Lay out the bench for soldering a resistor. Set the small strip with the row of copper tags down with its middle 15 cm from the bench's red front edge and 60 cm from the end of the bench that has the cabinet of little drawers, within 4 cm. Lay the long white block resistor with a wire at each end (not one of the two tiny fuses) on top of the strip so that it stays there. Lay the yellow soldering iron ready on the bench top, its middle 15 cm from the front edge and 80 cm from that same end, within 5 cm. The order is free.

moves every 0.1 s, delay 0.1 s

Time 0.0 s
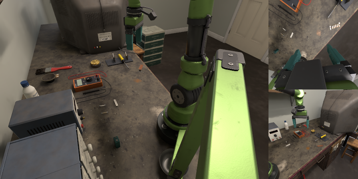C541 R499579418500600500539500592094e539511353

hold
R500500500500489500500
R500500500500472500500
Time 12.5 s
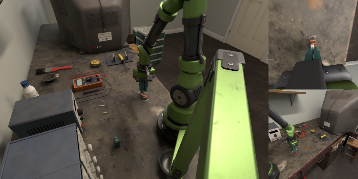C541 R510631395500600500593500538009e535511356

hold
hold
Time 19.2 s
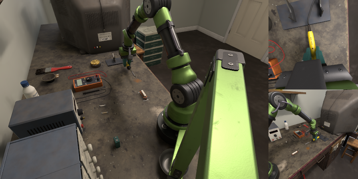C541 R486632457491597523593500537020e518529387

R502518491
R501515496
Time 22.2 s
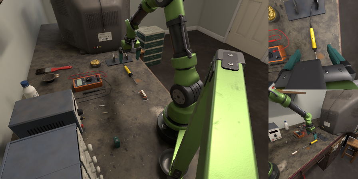C541 R490615446491597522593500537094e525518373

hold
hold
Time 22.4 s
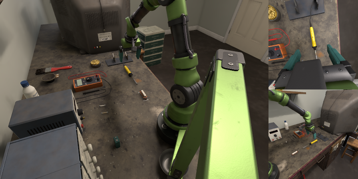C541 R491613444491597522593500537094e526517371

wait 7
R500499500
hold
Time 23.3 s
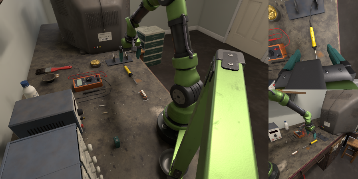C541 R491613445491597522593500537094e526518372

hold
hold
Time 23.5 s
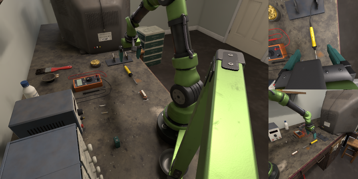C541 R491613445491597522593500537094e526518371

hold
hold
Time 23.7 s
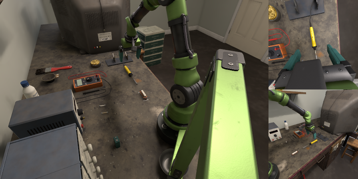C541 R491613445491597522593500537094e526518371

done
